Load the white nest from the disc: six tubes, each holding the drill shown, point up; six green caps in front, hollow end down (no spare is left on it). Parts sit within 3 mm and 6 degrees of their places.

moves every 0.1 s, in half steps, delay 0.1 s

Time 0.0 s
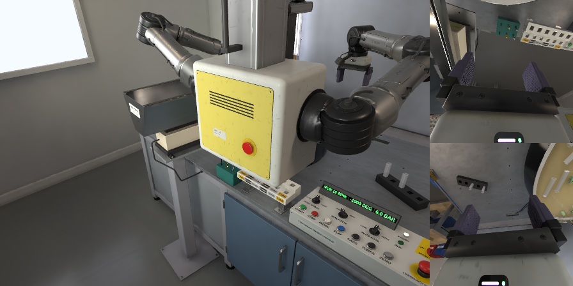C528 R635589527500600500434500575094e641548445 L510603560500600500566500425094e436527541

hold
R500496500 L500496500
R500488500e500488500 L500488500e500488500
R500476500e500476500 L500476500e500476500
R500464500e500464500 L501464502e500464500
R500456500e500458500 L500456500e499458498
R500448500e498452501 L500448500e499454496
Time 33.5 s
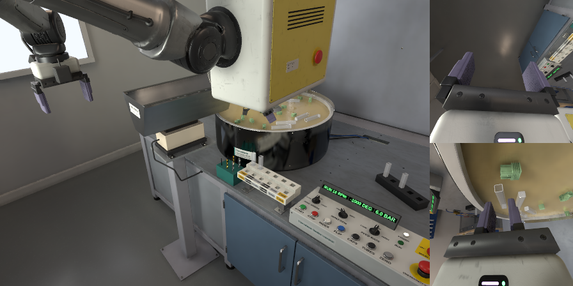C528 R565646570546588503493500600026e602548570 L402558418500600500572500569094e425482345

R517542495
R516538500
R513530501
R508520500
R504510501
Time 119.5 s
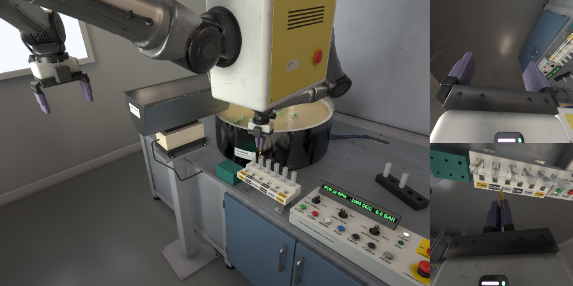C528 R549648506500600500587500451006e623586530 L403558418500600500572500569094e425482345

R600496418
R597500421
R585504431
R569506443
R546508463
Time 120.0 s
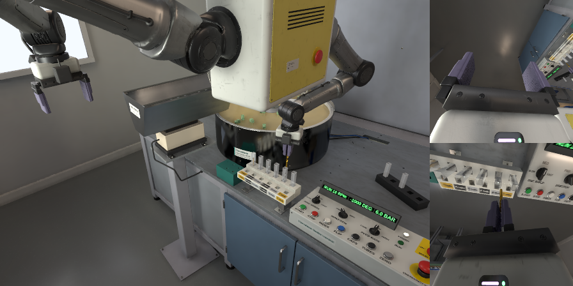C528 R571649488500600500587500451006e638575524 L403558418500600500572500569094e425482345

R525510479
R510508491
R503504497
R500502500
hold
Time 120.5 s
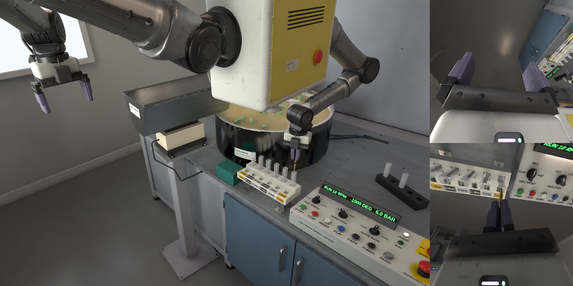C528 R573650487500600500587500451006e640574523 L403558418500600500572500569094e425482345

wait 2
R500504500
R499510498
R499516498
R499522498
R500536500
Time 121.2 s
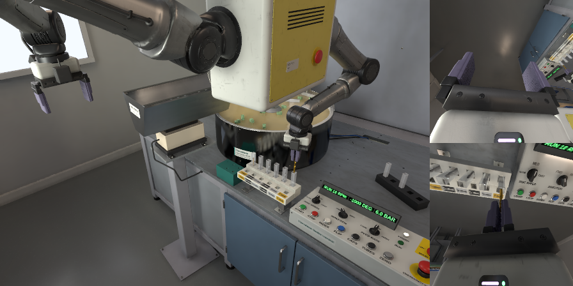C528 R573653486500600500587500451006e639575522 L403558418500600500572500569094e425482345

R500548500
R500560500
R500562500
R500544500
R500520500
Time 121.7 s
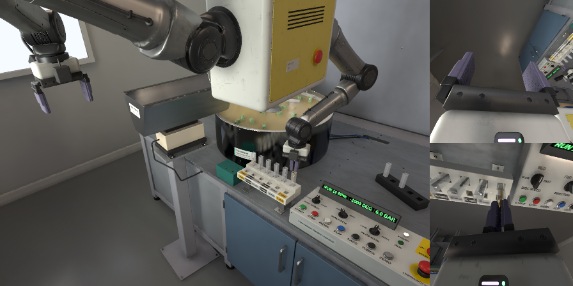C528 R573666486500600500587500451006e636581518 L402558418500600500572500569094e425482345

R500506500
hold
hold
hold
R501500502500500500510
hold
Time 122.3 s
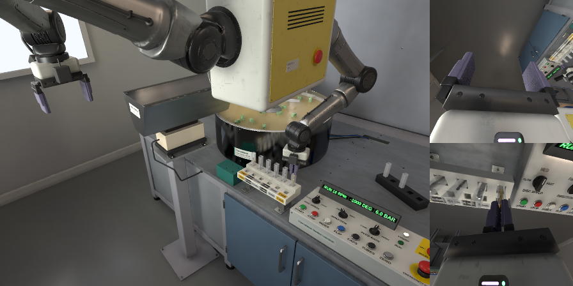C528 R573668486500600500587500451006e636581518 L403558418500600500572500569094e425482345

R500500500
hold
hold
hold
hold
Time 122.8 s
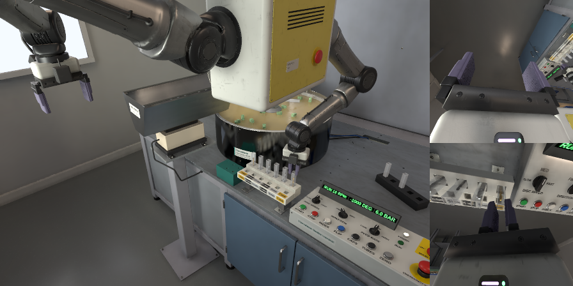C528 R573668486500600500587500451016e636581518 L403558418500600500572500569094e425482345

hold
hold
hold
R502480514502502499511
R507462531
R515452569507506496500
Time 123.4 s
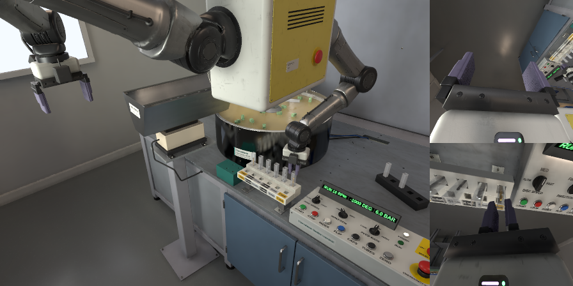C528 R573665488500600500587500451016e637578521 L402557418500600500572500569094e425482345

R519452599511510493500
R522456618511514493500
R523462622511512493500
R526468624511512493500
R524472624511512493500
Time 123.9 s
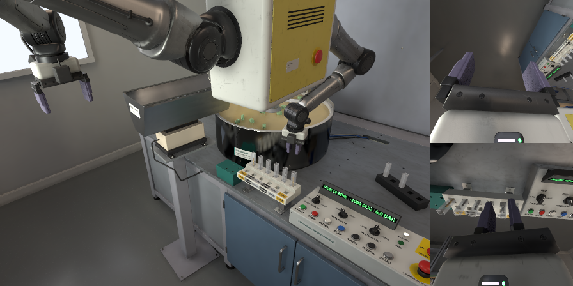C528 R578654515506599509582500443027e639561537 L403558418500600500572500569094e425482345

R524474626510512491500
R524476626512512490500
R524478626512512490500
R526480626510514491500
R526482626510514491500
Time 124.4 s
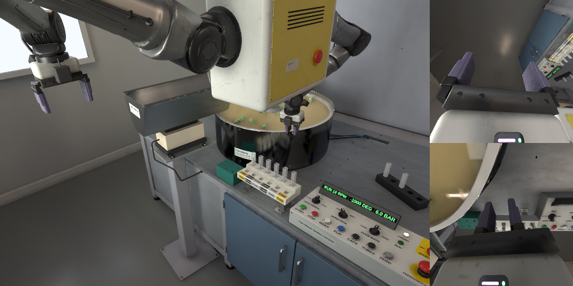C528 R584648547515597517575500434027e637546548 L403558418500600500572500569094e425482345

R527484627510512491500
R526486626510512491500
R526488626509512489500
R528490625509514489500
R527494621509514489500
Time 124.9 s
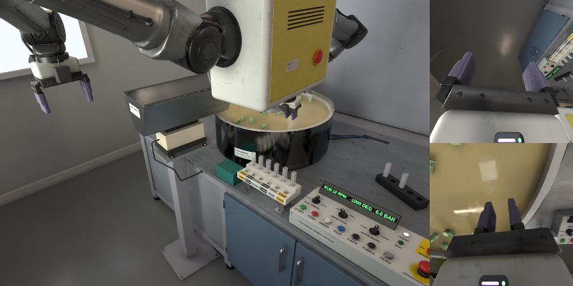C528 R591644580526594522567500426027e634544551 L403558418500600500572500569094e425482345

R525500607509512489500
R521506585508510490500
R515510554506508492500
R510512530
R505510511
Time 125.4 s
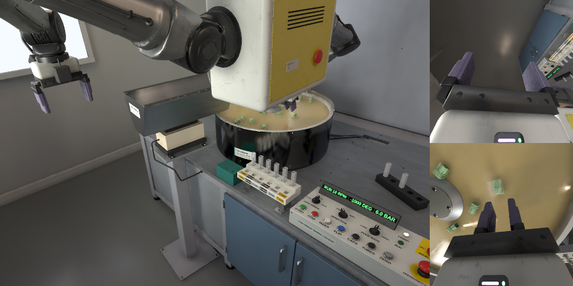C528 R596645603535590525559500419027e630553551 L402558418500600500572500569094e425482345

R503504503502500499500
hold
R500502500
hold
hold
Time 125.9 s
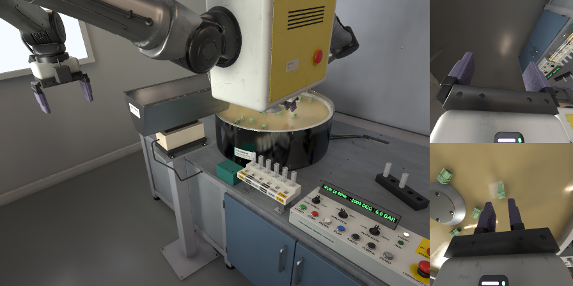C528 R597646604535590526559500419027e630553551 L403558418500600500572500569094e425482345

R505516503
R510532506500502500500
R512540507
R513536509
R510530508
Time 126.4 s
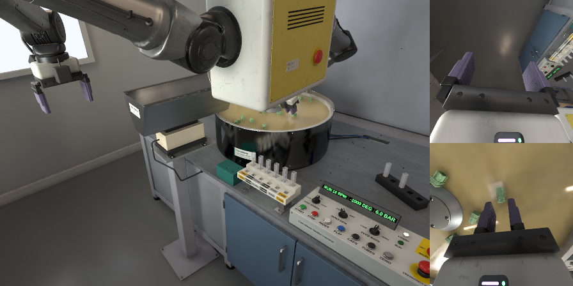C528 R599653605535590525558500419027e628559550 L402558418500600500572500569094e425482345

R505522505
R502510501
hold
hold
R500500500500500500484
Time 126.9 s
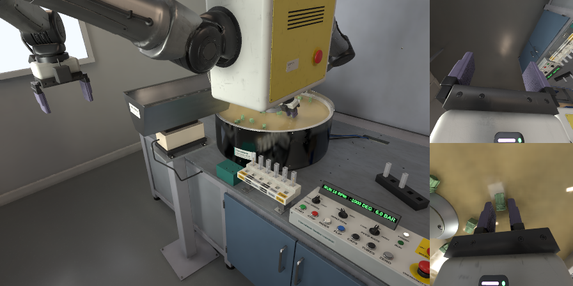C528 R600656606535590526558500419027e627561550 L402558418500600500572500569094e425482345

hold
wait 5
R500500500500500500494
hold
hold
R497474497
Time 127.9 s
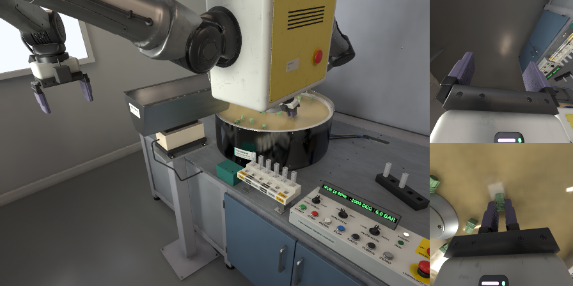C528 R600656606535590526558500419016e627561550 L403558418500600500572500569094e425482345

R488450487500508500500
R466438460500538500500
R440444425499570504500
R420460404496586516500
R415474401495588526500
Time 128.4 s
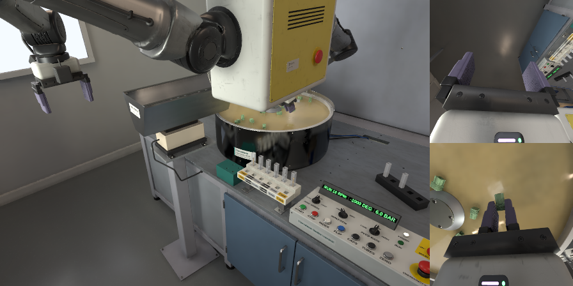C528 R591643595539591514529502404016e629556551 L402558418500600500572500569094e425482345

R413486402497586536500
R409494403503586541500e518512476
R409500405509584541500
R408504407516584541500
R409506411524582541500
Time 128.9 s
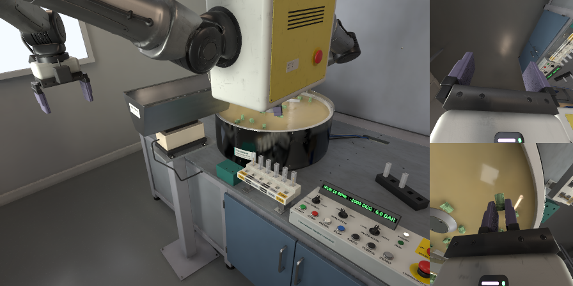C528 R568641570510599497455502411016e633560545 L403558418500600500572500569094e425482345

R413512416531580537500e510580425
R415516418536580532500e496618395
R417520419540580526500
R423524424547580520500
R428526428549580513500
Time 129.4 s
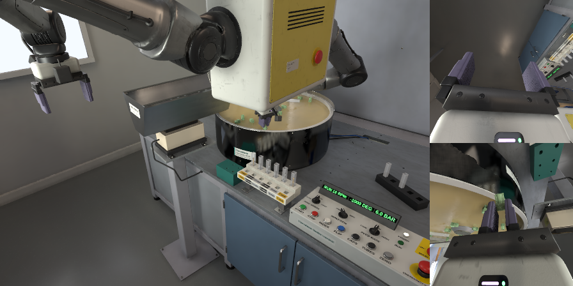C528 R547644549489595530407501463016e629589517 L403558418500600500572500569094e426482345

R435534429552580507500
R439540430551580498500e367600350
R443550429551578490500e350576371
R448556433550578484500e341556397
R459568441544572480500e340538417
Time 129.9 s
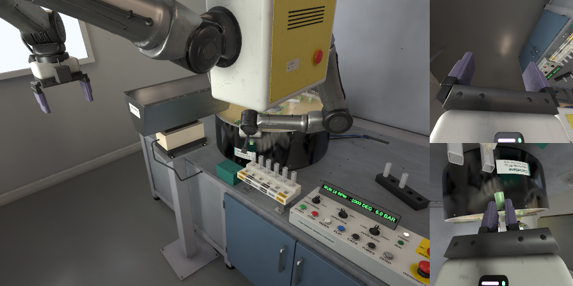C528 R532655531524572566406501533016e596613481 L403558418500600500572500569094e425481345

R468576451539566477500e338520424
R482582465529554477500e348504438
R494584477518540483500e377496476
R506570490509524489500
R509546502
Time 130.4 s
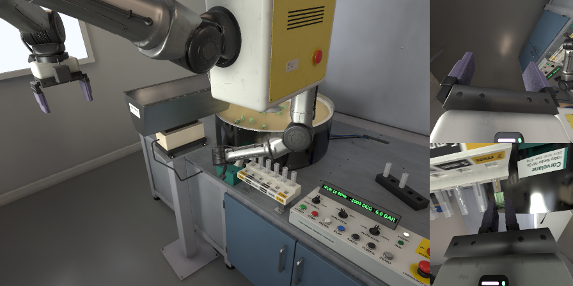C528 R527675521566545560433500574016e562615471 L402557417499600500572501569094e425481345

R505524503500502500500
R502510501
hold
hold
hold
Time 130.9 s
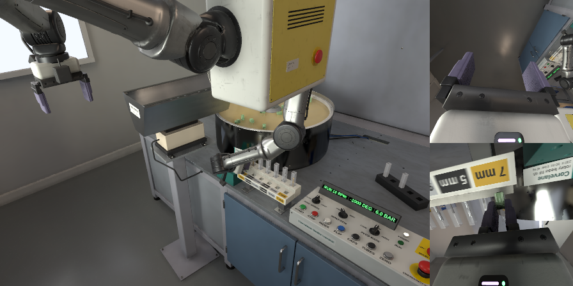C528 R527679522568544559435500576016e561615472 L403558418500600500572500569094e425481345

R500504500
R499508498
R499512498
R500514500
R500516500
R500518500
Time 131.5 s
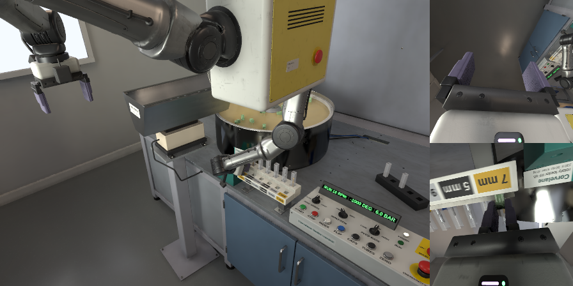C528 R527682522568543559435500576016e559615473 L403558418500600500572500569094e425481345

hold
R500504500
hold
hold
R500500500500500500510
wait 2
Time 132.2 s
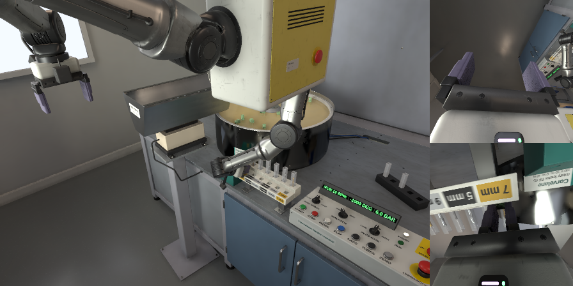C528 R527684522568544559435500576016e558615473 L403558418500600500572500569094e425481345

hold
hold
hold
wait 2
R490478492
R482454486498500501500
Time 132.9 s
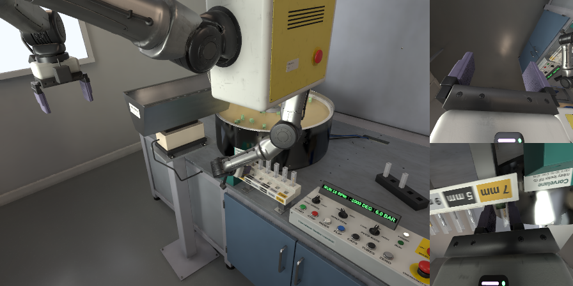C528 R527684522568544559435500576026e558615473 L403558418500600500572500569094e425481345

R482426497492496508500
R494408514486490516500
R512406542474484526500
R527418569462478535500e593502507
R540432593453474542500e594502534
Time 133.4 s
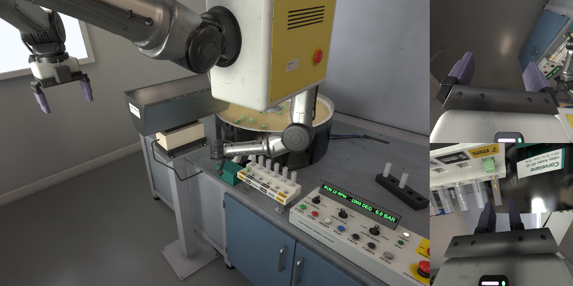C528 R526664525556561556429501570026e574615468 L402558418500600500572500569094e425482345

R548444607446470546500e586500555
R551456610442470545500e570500574
R554462612441468541500e555498595
R556466611438468538500e540494614
R557470609435468535500e525486628
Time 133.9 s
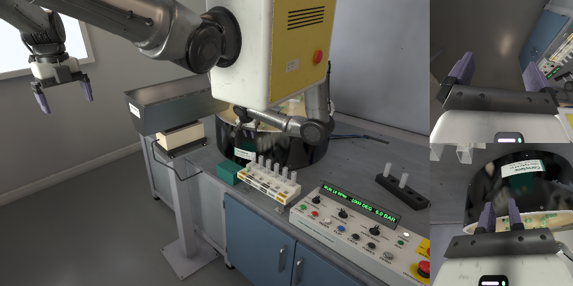C528 R538651553514596524412501548026e591614489 L403558418500600500572500569094e426482345

R556472607430468532500e511478644
R558474606425468529500e519456667
R555476593428470524500e533434671
R549484574436474518500e532422653
R535494544451480511500e516434610
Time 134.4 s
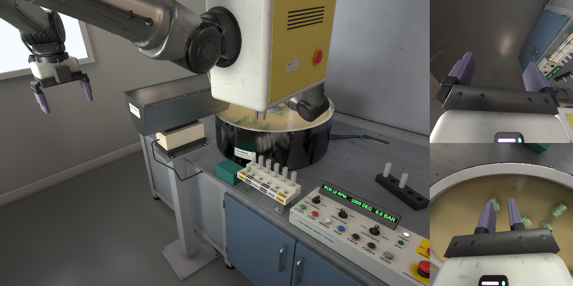C528 R553644579492592462402500521026e597601529 L403558418500600500572500569094e426482345

R520504519469488507500e502458566
R507508504484494502500e500480531
R504508499494498500500e504490513
Re506494507
hold
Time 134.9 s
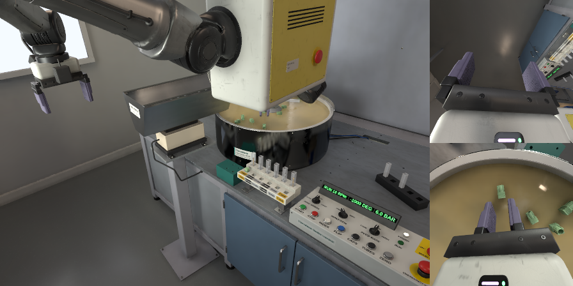C528 R557645584493582443401500513026e598595538 L403558418500600500572500569094e425481345

hold
R499516488e510500497
R499532480e515498496
R497542476e515496496
R496538478e512494499
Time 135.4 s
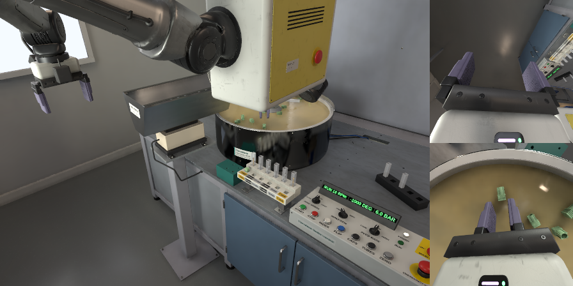C528 R557649581493582443401500513026e600595538 L403558418500600500572500569094e425482345

R498530484e508498498
R501520487
R498510494
hold
hold
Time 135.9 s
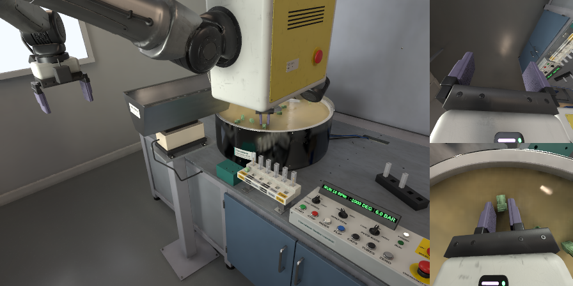C528 R556655577493582443401500513026e601595537 L403558418500600500572500569094e425482345

R501500502500500500485
hold
R500500500
hold
hold
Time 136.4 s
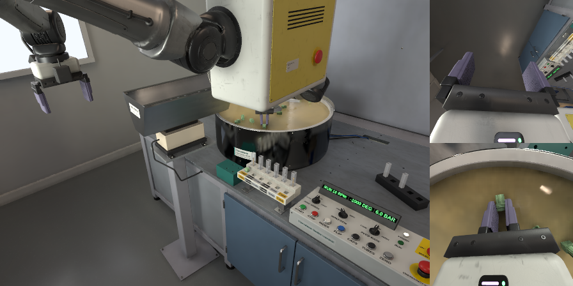C528 R556655578493582443401500513016e601595537 L403558418500600500572500569094e425482345

hold
R500500500500500500494
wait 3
R498474494e519490501
R493450483502504499500e536488494
R475450447510516499500
R456470406520526497500
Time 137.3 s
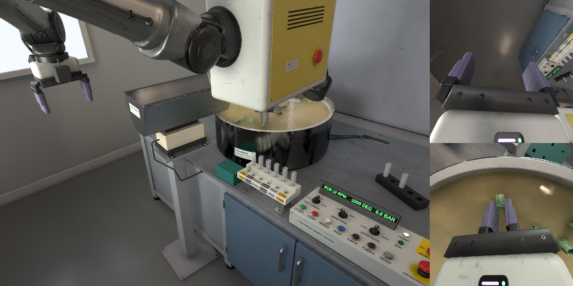C528 R555649575492583445401501515016e607594534 L403558418500600500572500569094e425482345

R446494380537532490500
R446510380553534481500
R450518385562532477500e516536394
R451522391565530472500
R455526398564530468500
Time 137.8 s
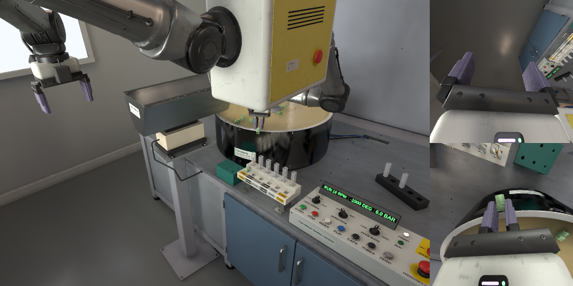C528 R541650544497600492410501544016e614602509 L403558418500600500572500569094e425482345

R461528405563528464500
R469532409562528460500
R471538409562528454500
R475552418561528450500e401538411
R482570428558528449500e387528392
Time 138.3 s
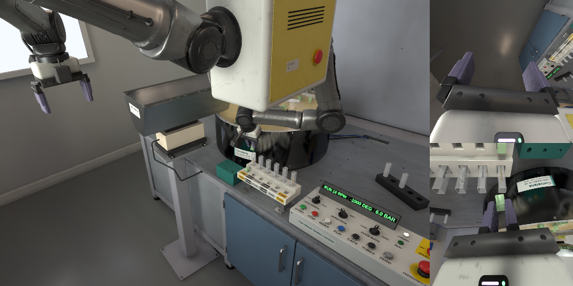C528 R534658522532587537424501564016e596613487 L403558418500600500572500569094e425482345

R493580446549524453500e389514390
R506584467534516466500e405504410
R512574490519508480500e433500446
R516554504e466500480
R510530506501500498500
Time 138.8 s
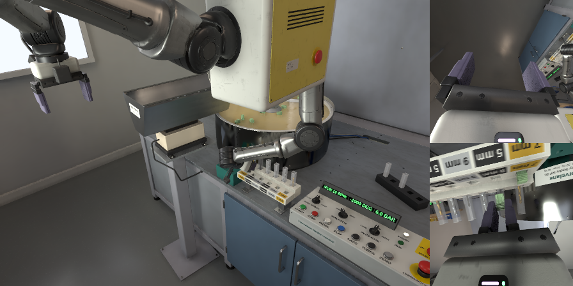C528 R534677512562557554435499576016e575615468 L403558418500600500572500569094e425482345

R505514505
hold
hold
hold
R500504500
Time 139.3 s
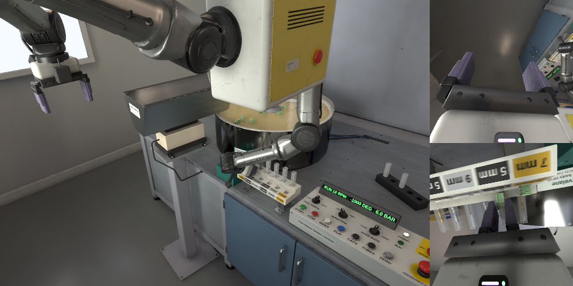C528 R534680513562557554435499576016e575615469 L403558418500600500572500569094e425482345

R500508500
R500512500
R500514500
R500514500
R500512500
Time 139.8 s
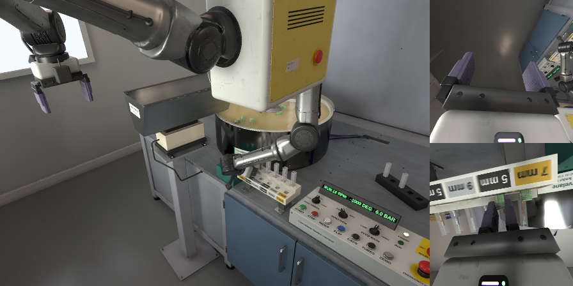C528 R534683513562557554435500576016e573615469 L403558418500600500572500569094e425482345

R500508500
hold
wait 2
R500500500500500500510
hold
hold
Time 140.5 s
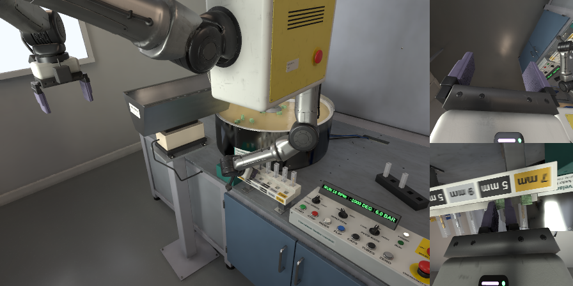C528 R534684513562557554435500576021e573615469 L403558418500600500572500569094e425482345

hold
hold
R492476492
R484448488498500501500
R489416499493504506500e519490457
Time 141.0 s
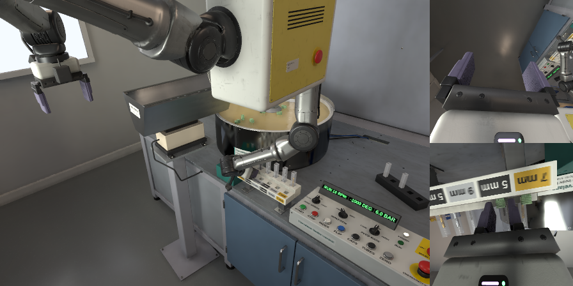C528 R533681512562557554435500576026e574615468 L403558418500600500572500569094e425482345

R504394524489510513500e519486441
R529394554485516521500e526488458
R547408578482518526500e525494487
R558426598481520530500e508500500
R564440603480522533500
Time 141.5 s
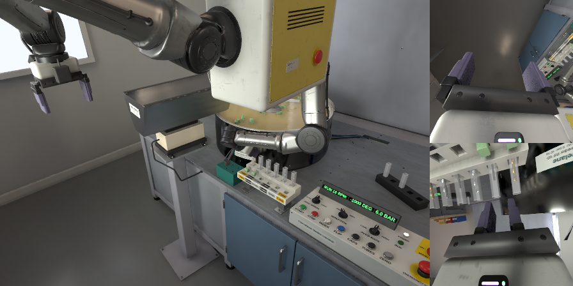C528 R539657523556573538444500583026e579612460 L403558418500600500572500569094e425482345

R566454604480522534500
R570462609482522534500
R568470612485522535500e503512578
R566474610485522535500e504510588
R568478612487520537500e501508595
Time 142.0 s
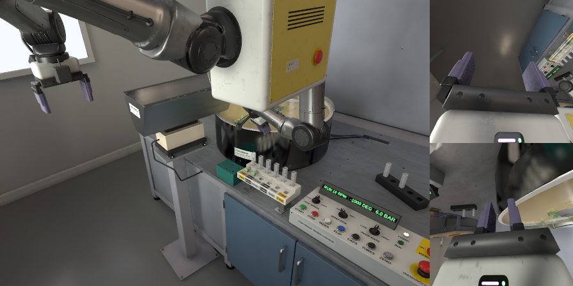C528 R555647551535593515461500592026e579615476 L402557418500600500572500569094e425481345

R568484612487520537500e499504600
R569488614490522538500e509496608
R567488614492522539500e518488611
R567490614493524541500e517482614
R567494614493524541500
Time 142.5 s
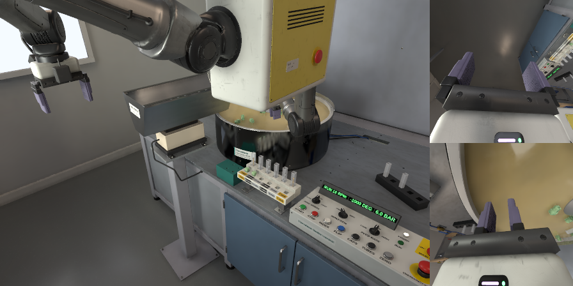C528 R573643581503600501480500598026e581614504 L403558418500600500572500569094e425482345

R565498617495524543500
R563502615497524542500
R553506602500522539500
R541510582501520535500
R525514553503514524500
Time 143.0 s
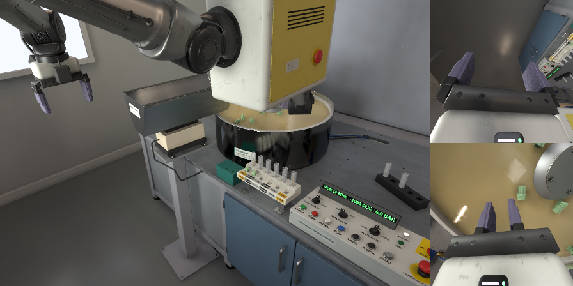C528 R588643609465594500501500600026e585603532 L403558418500600500572500569094e426482345

R512514530502508514500
R501512512502504506500
hold
R500504500
hold
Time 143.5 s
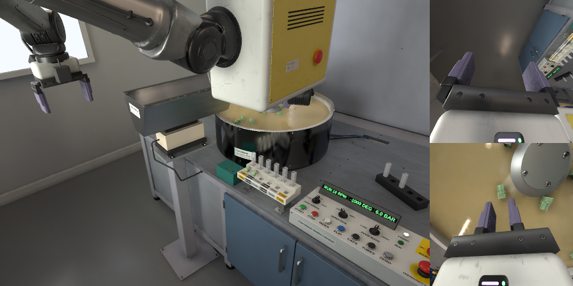C528 R590645615456590503506500600026e586600536 L402558418500600500572500569094e425482345

hold
hold
R494516502500498500500
R488532503500496500500
R486540502
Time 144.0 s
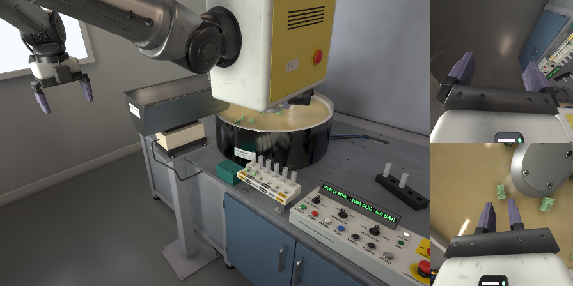C528 R589649615456590503505500600026e585600537 L403558418500600500572500569094e425482345

R486538502499498498500
R490530501
R492520502
R496510501
hold
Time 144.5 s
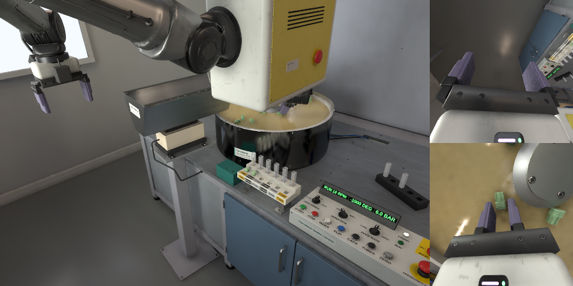C528 R587656616457590502504500600026e584599538 L403558418500600500572500569094e425482345

hold
R500500500500500500485
hold
hold
hold
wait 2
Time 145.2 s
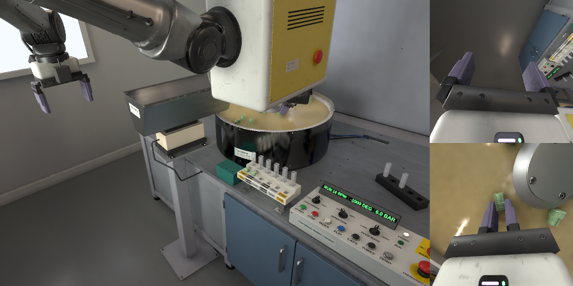C528 R587656616457590502504500600016e584599538 L403558418500600500572500569094e425482345

hold
R500500500500500500494
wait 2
R498474494
R491450484500498500500
R476442451500492500500
R460448416498484499500
R449462390499480488500
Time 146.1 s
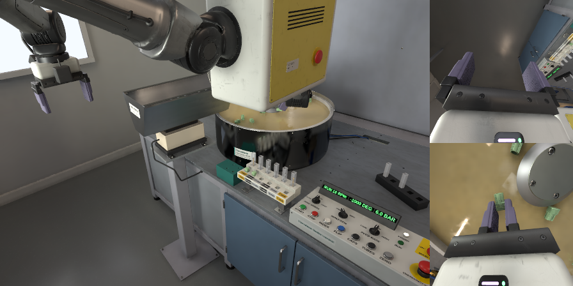C528 R584646609457590501501499600016e581606527 L403558418500600500572500569094e425482345

R447474382500478477500
R446486380502478468500
R448492379503478464500
R449498381504480462500
R451500381507480459500e505514382
